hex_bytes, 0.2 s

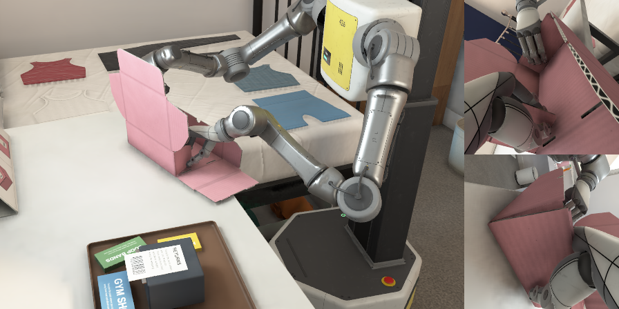R -260 770 1436, -45 73 -51, 64 -14 -76, 10, tips 16 36 134, 23 62 133, 6 62 134, -11 63 131. L -115 774 1261, -44 88 -15, 73 26 -63, 0, tips 18 -49 132, 24 -61 136, 6 -61 136, -11 -61 131. Base. Camera 1578, 0 51 86, 100 -1 0

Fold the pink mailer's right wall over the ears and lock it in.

7F08017EB7B77F3847FEF7F3801800800800800800800800800800800800800800800800800FFF80D7FF7FF7FD8257E98008008008007F47FF800800800
